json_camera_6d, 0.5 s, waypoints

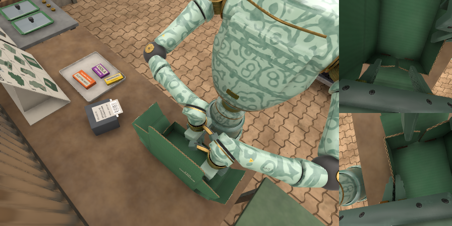R 129 127 772, 20 68 71, -66 63 -41, 3. L 138 211 687, -8 53 84, 67 -59 44, 67. Base. Camera 773, 7 -51 -85
{"right": {"position": [0.129, 0.127, 0.772], "rotation": [0.723, 0.383, -0.575, -0.661, 0.625, -0.414], "gripper": 0.003}, "left": {"position": [0.138, 0.211, 0.687], "rotation": [-0.735, -0.600, 0.315, 0.673, -0.595, 0.439], "gripper": 0.067}, "base": [0.000, 0.000, 0.000]}

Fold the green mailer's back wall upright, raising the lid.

{"right": {"position": [0.127, 0.129, 0.773], "rotation": [0.713, 0.400, -0.576, -0.674, 0.615, -0.409], "gripper": 0.025}, "left": {"position": [0.137, 0.216, 0.695], "rotation": [-0.732, -0.605, 0.314, 0.679, -0.605, 0.416], "gripper": 0.068}, "base": [0.000, 0.000, 0.000]}
